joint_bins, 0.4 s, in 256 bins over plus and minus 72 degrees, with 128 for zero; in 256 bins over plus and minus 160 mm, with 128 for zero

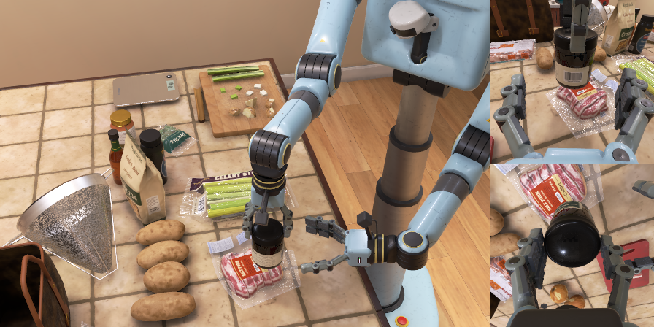R joints 57 -14 42 -8 -99 164, 629 -92 1101, 0 0 -100, -44 90 0, 68. L joints 25 -6 57 82 -61 85, 600 -19 1072, 42 -90 -11, -91 -42 0, 104. Torso joints 663. Camera 1381 370 2062, -62 -43 -66, -56 83 -1

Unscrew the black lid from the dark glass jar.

131 126 122 127 131 133 143 128 128 128 128 128 128 255 128
